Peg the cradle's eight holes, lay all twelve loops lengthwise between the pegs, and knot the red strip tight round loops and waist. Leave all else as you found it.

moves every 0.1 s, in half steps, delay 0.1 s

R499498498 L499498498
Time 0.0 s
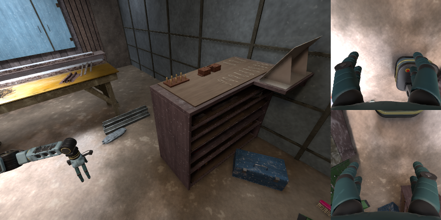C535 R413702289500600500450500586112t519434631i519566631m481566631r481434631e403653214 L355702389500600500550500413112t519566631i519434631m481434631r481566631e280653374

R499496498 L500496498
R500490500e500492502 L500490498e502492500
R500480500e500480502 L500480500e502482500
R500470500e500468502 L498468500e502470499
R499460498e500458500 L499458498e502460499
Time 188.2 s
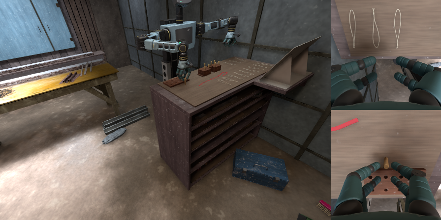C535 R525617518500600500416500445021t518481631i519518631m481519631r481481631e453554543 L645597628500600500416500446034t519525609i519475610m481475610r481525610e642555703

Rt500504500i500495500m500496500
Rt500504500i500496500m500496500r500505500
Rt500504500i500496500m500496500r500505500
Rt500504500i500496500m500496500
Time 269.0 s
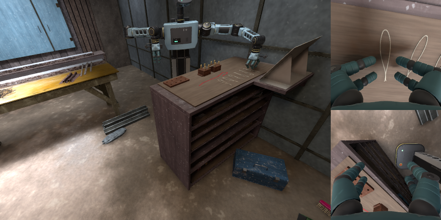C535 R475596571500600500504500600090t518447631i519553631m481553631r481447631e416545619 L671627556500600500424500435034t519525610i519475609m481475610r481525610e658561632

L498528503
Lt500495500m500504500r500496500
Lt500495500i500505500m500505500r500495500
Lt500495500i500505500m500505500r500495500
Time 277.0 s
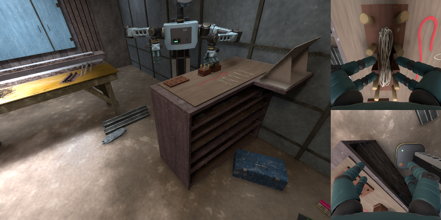C535 R475596571500600500504500600090t518447631i519553631m481553631r481447631e416545619 L586616565500600500553500415034t519525609i519475609m481475609r481525610e648569610

L584452480501538498500
L617472472501552498500
L627484471500558500500
L624498472500568500500
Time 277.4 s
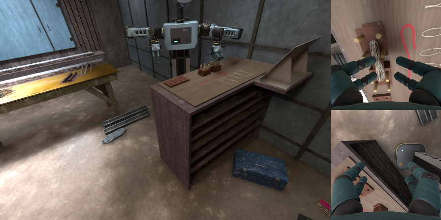C535 R475596571500600500504500600090t518447631i519553631m481553631r481447631e415545619 L598606562500600500537500407034t519525609i519475609m481475609r481525610e652565615

L616508474498578499500
L610520475498584499500
L609526477498586499500
L612530476498586499500
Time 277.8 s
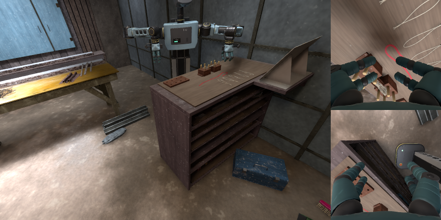C535 R475596571500600500504500600090t518447631i519553631m481553631r481447631e416545619 L618607557499600500493500400034t519525609i519475609m481475609r481525610e656562624

L612532476497588498500
L612532476498588496500
L609532477498588496500
L609532477499586497500
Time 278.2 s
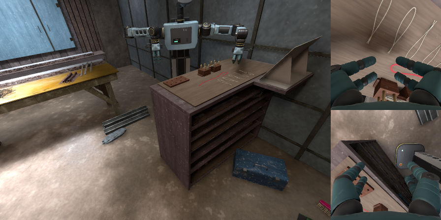C535 R475596571500600500504500600090t518447631i519553631m481553631r481447631e416545619 L638613553499600500444500417034t519525609i519475609m481475609r481525610e657561627

L604530478498582499500
L572522487498558499500
L536510495
hold
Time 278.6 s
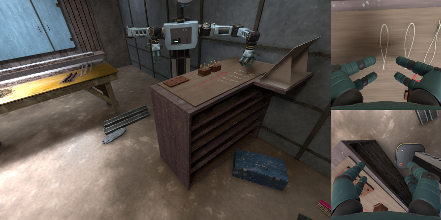C535 R475596571500600500504500600090t518447631i519553631m481553631r481447631e416545619 L656618549499600500412499452034t519525609i519475609m481475609r481525610e657563625

hold
hold
L497500501
hold
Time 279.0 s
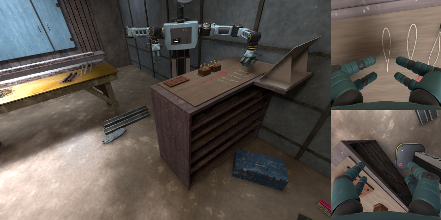C535 R475596571500600500504500600090t518447631i519553631m481553631r481447631e416545619 L657618549500600500410500456034t519525609i519475609m481475609r481525610e657563625

L497510501500498500500
L497528498500494500500
L496546495500492500500
L496554495500492500500
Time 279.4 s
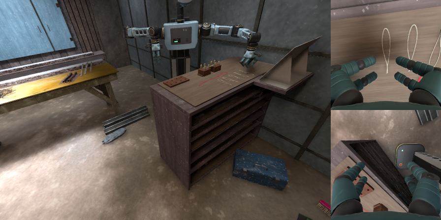C535 R475596571500600500504500600090t518447631i519553631m481553631r481447631e416545619 L657620548500600500411500455034t519525609i519475609m481475609r481525610e656563625

L498552496498494499500
L498548499e496506491
L499536502t500495500i500505500m500505500r500495500
L499520502
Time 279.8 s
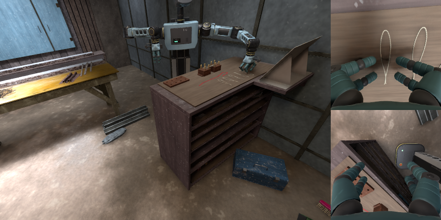C535 R475596571500600500504500600090t518447631i519553631m481553631r481447631e416545619 L657630547500600500413500451034t519525609i519475609m481475609r481525610e656566624

Lt500495500i500505500
Lt500495500i500505500m500505500r500495500
L499502502t500495500i500505500m500505500r500495500
Lt500495500i500505500m500505500r500495500
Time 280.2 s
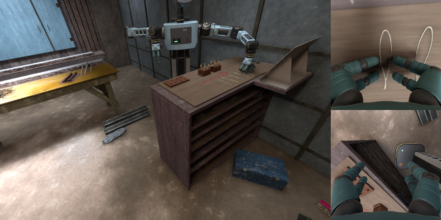C535 R475596571500600500504500600090t518447631i519553631m481553631r481447631e416545619 L657632547500600500413500451022t519519609i519480609m481480609r481520609e655566623

Lt500495500i500505500m500505500r500495500
Lt500495500i500505500m500505500r500495500
Lt500495500i500505500m500504500r500495500
Lt500495500i500505500m500504500r500496500
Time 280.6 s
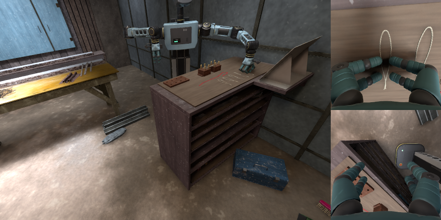C535 R475596571500600500504500600090t518447631i519553631m481553631r481447631e416545619 L657632547500600500413500451009t519512609i519486609m481486608r481514609e655565623

Lt500495501i500504501m500504501r500496501
Lt500496501i500504501m500504501r500496501
Lt500495501i500504501m500504501r500496501
Lt500495500i500505500m500505500r500495500
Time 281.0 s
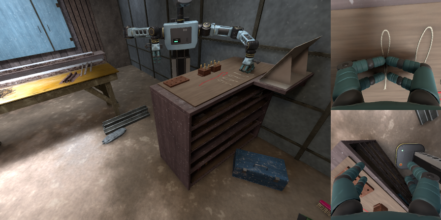C535 R475596571500600500504500600090t518447631i519553631m481553631r481447631e416545619 L657632547500600500413500451000t519506609i519492609m481491609r481509609e655565623

Lt500495500i500505500m500505500r500495500
Li500506499m500505500r500495500
Lm500506499r500494499
Li500507498
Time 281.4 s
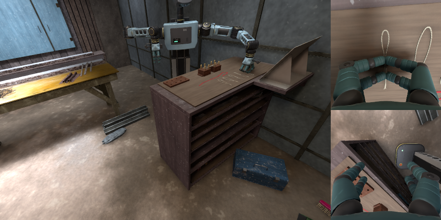C535 R475596571500600500504500600090t518447631i519553631m481553631r481447631e416545619 L657631547500600499413500451000t519504611i519492611m481494610r481506610e656565623

Lm500506498
Lt500495496i500506495m500506495r500494495
Lt500490490i500514487m500514487r500486487
Lt500485485i500520479m500520479r500480479
Lt500485484i500522477m500521477r500479477
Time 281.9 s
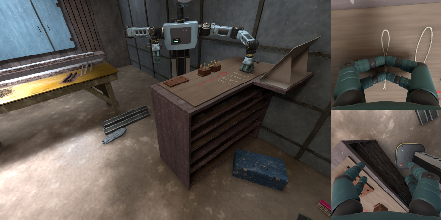C535 R475596571500600500504500600090t518447631i519553631m481553631r481447631e416545619 L657632547500600500413500451000t519503610i519493610m481495610r481505610e655565623

Lt500485485i500521478m500520478r500479478
Lt500485486
Lm500520479
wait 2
L496482502
L493448503
L480422506500486500500
